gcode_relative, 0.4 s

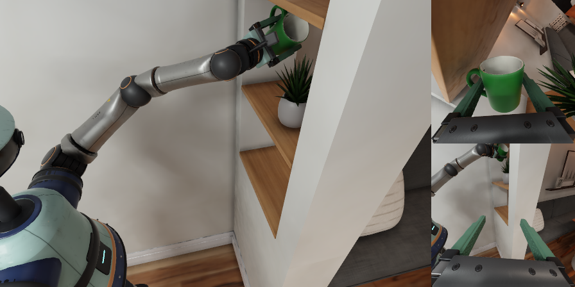R 436 -342 342, 40 90 -16, 90 -42 -11, 80. L 710 276 585, 87 49 7, 38 -55 -74, 78. Camera 384 -363 800, 14 75 -65, 98 -21 -4

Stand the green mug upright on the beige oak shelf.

T2 G91 G1 X-36.5 Y21.3 Z-28.9 A-15.7 B-4.9 C2.2 S55.0
